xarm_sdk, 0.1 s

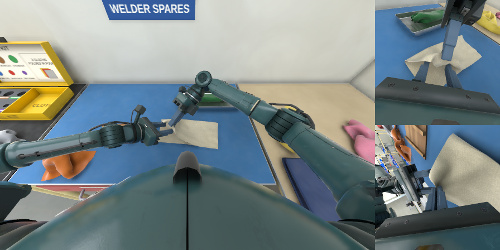R 429 62 880, -50 61 -61, 39 -47 -79, 3. L 425 86 855, 54 -66 -52, -77 -64 0, 39. Base. Head 0 52. Camera 105 0 1278, 62 0 -78, 0 -100 0
right.set_servo_cartesian([429.3, 61.7, 879.7, -127.6, -0.1, 39.3])
right.set_gripper_position(21)
left.set_servo_cartesian([425.0, 86.0, 855.2, -180.0, -58.4, -50.4])
left.set_gripper_position(300)
base.move(0.0, 0.0, 0.0)
head.move(0.0, 51.5)

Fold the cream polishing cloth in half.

right.set_servo_cartesian([429.3, 61.6, 879.7, -127.5, -0.1, 39.3])
right.set_gripper_position(39)
left.set_servo_cartesian([425.0, 86.0, 855.2, -179.9, -58.4, -50.4])
left.set_gripper_position(192)
base.move(-0.1, 0.2, 0.0)
